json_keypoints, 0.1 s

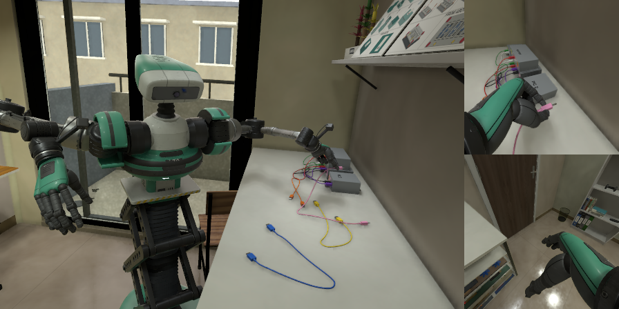R 416 -336 216, 15 45 -88, 94 -34 -1, 96, tips 15 -12 123, 21 106 124, 4 106 125, -13 107 122, -28 104 102. L 309 672 155, 52 43 -74, 64 -77 0, 3, tips 15 -33 124, 16 -57 126, 7 -44 69, -10 -41 62, -21 -40 56. Base. Camera 1141 -395 568, -81 51 -29, 52 85 5
{"right": {"points": [397.8, -389.8, 321.6, 361.1, -316.8, 216.3, 470.2, -355.9, 215.0], "thumb": [15.0, -12.0, 123.1], "index": [21.1, 105.6, 124.2], "middle": [4.0, 106.3, 125.3], "ring": [-12.5, 106.7, 121.6], "little": [-28.1, 104.4, 102.2]}, "left": {"points": [246.0, 621.0, 243.9, 315.8, 663.8, 155.4, 301.4, 681.2, 155.4], "thumb": [15.3, -32.9, 124.1], "index": [15.9, -56.9, 125.7], "middle": [6.8, -43.9, 69.2], "ring": [-9.6, -41.1, 61.6], "little": [-21.1, -39.6, 55.9]}, "base": [0.0, 0.0, 0.000]}

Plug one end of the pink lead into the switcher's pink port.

{"right": {"points": [398.1, -389.5, 321.0, 361.2, -316.5, 215.7, 470.4, -355.7, 214.3]}, "left": {"points": [215.7, 640.5, 273.4, 280.2, 687.9, 183.4, 266.3, 702.4, 183.4], "thumb": [15.8, -36.9, 123.2], "index": [16.4, -53.3, 124.8], "middle": [6.8, -44.0, 69.3], "ring": [-9.7, -41.2, 62.2], "little": [-20.7, -39.6, 55.9]}, "base": [0.0, 0.1, 0.000]}
